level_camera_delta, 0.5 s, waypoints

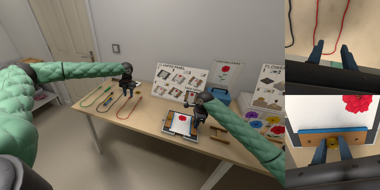R 342 613 527, 0 100 0, 20 0 98, 27. L -105 522 725, 0 100 0, 92 0 -38, 41. Base. Head 25 35. Camera 660, 0 58 81, 100 0 0

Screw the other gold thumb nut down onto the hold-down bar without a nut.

R500500500500514500518 L500500501500500500500 B500500500
